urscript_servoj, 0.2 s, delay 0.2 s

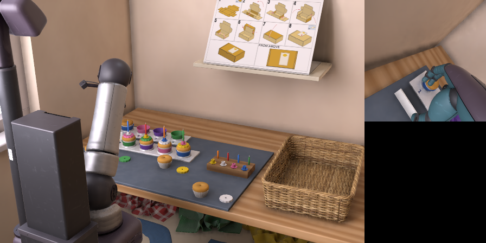R joints -16 37 25 73 -29 37 21, 608 350 110, 1 0 -100, 88 48 1, 66, tips 15 7 124, 24 87 125, 6 88 125, -10 40 66, -21 39 59. Torso joints 521. Camera -892 -821 830, 81 46 -37, 49 -87 -2
servoj([-0.2826, 0.6422, 0.4435, 1.2756, -0.5015, 0.6523, 0.3635])
rq_move(80)
set_thumb([0.015, 0.007, 0.124])
set_index([0.024, 0.087, 0.125])
set_middle([0.006, 0.088, 0.125])
set_ring([-0.010, 0.040, 0.066])
set_little([-0.021, 0.039, 0.059])
set_torso([0.521])

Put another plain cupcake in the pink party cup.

servoj([-0.3749, 0.3909, 0.3838, 1.6713, -0.5379, 0.5150, 0.5773])
rq_move(81)
set_thumb([0.015, 0.006, 0.124])
set_little([-0.022, 0.039, 0.059])
